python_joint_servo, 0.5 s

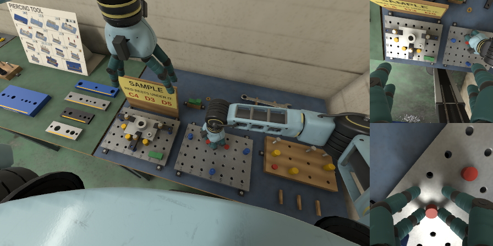R joints 66 28 -97 105 -120 82 47, 384 -67 38, 5 -8 -100, -82 -57 0, 29, tips 19 -23 131, 19 23 131, -19 16 128, -19 -16 128. L joints 115 48 -87 119 116 -101 164, 362 143 376, 0 0 -100, 0 -100 0, 112, tips 19 66 131, 19 -66 131, -19 -66 131, -19 66 131. Torso joints 812. Base. Camera 119 10 634, 48 7 -87, 15 -99 0
right.servo_j([1.146, 0.486, -1.697, 1.836, -2.090, 1.437, 0.825])
right.gripper.move(0.029)
right.move_thumb(0.019, -0.023, 0.131)
right.move_index(0.019, 0.023, 0.131)
right.move_middle(-0.019, 0.016, 0.128)
right.move_ring(-0.019, -0.016, 0.128)
left.servo_j([2.013, 0.840, -1.511, 2.084, 2.024, -1.754, 2.867])
left.gripper.move(0.112)
left.move_thumb(0.019, 0.066, 0.131)
left.move_index(0.019, -0.066, 0.131)
left.move_middle(-0.019, -0.066, 0.131)
left.move_ring(-0.019, 0.066, 0.131)
torso.move(0.812)
base.move(0.000, 0.000, 0.000)

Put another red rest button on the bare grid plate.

right.servo_j([1.206, 0.685, -1.639, 2.056, -2.023, 1.512, 0.874])
right.move_middle(-0.019, 0.020, 0.130)
right.move_ring(-0.019, -0.020, 0.130)
left.servo_j([2.013, 0.839, -1.511, 2.084, 2.025, -1.754, 2.868])
